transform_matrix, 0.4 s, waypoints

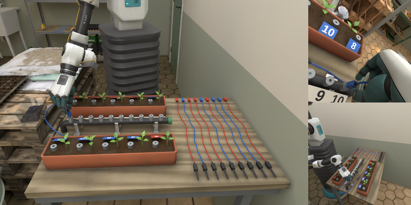R 428 -415 116, -4 -9 -100, 84 -55 2, 7, tips 14 31 124, 16 63 126, 7 44 69, -10 40 62, -21 39 57. Base. Camera 1196 -376 586, -77 34 -53, 40 92 1
matrix: 0.549 0.835 -0.038 0.428 0.830 -0.550 -0.092 -0.415 -0.098 0.019 -0.995 0.116; gripper: 0.007; thumb: 0.014 0.031 0.124; index: 0.016 0.063 0.126; middle: 0.007 0.044 0.069; ring: -0.010 0.040 0.062; little: -0.021 0.039 0.057
base: 0.000 0.000 0.000

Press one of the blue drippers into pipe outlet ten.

matrix: 0.534 0.846 0.004 0.428 0.846 -0.534 0.002 -0.414 0.003 0.002 -1.000 0.121; index: 0.016 0.063 0.125; middle: 0.006 0.044 0.074; ring: -0.010 0.041 0.065; little: -0.021 0.039 0.059
